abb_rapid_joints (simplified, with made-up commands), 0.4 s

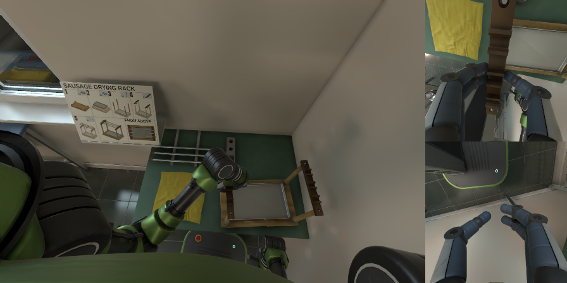R joints 0 -30 78 0 -84 0, 104 -220 750, 7 0 -100, 100 0 7, 16, tips 0 -18 145, 12 16 146, -12 16 146. L joints -38 -10 126 21 -89 147, 322 -7 1090, -4 10 -99, 23 -97 -10, 24, tips 0 21 145, 12 -21 146, -12 -21 146. Torso joints 835. Base. Camera 96 13 1825, 49 10 -86, 20 -98 0
T_ROB_R: MoveAbsJ [-0.3,-29.6,78.1,0.2,-84.4,0.2], v10, fine, tool0;
T_ROB_R: g_MoveTo 16.2;
T_ROB_R: Set_thumb [0.0,-17.6,145.3];
T_ROB_R: Set_index [11.5,15.7,146.3];
T_ROB_R: Set_middle [-11.5,15.7,146.4];
T_ROB_L: MoveAbsJ [-37.6,-9.8,126.2,21.2,-89.2,146.5], v10, fine, tool0;
T_ROB_L: g_MoveTo 24.5;
T_ROB_L: Set_thumb [0.0,20.9,144.5];
T_ROB_L: Set_index [11.5,-20.6,146.0];
T_ROB_L: Set_middle [-11.5,-20.8,145.9];
Set_torso [835.5];
Set_base [0.0,0.0,0.0];

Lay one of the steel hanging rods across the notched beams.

T_ROB_R: MoveAbsJ [-0.2,-29.6,78.1,0.2,-84.4,0.1], v10, fine, tool0;
T_ROB_R: g_MoveTo 16.0;
T_ROB_R: Set_index [11.5,15.3,146.3];
T_ROB_R: Set_middle [-11.5,15.3,146.4];
T_ROB_L: MoveAbsJ [-37.3,-8.1,129.7,21.4,-94.2,147.8], v50, fine, tool0;
T_ROB_L: g_MoveTo 25.0;
T_ROB_L: Set_thumb [0.0,19.8,144.5];
T_ROB_L: Set_index [11.5,-19.4,146.0];
T_ROB_L: Set_middle [-11.5,-19.5,145.9];
Set_base [0.1,0.0,0.0];
